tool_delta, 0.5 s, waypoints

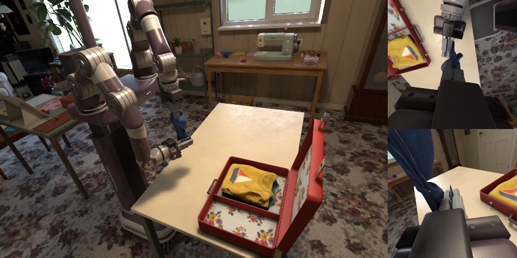R -88 587 814, 81 5 58, 57 9 -81, 8. L -128 437 809, 0 100 1, -58 -1 81, 6. Base. Camera 770, -6 54 84, 99 11 0

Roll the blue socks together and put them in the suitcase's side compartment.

R500500500500500478492 L500501504500500500498
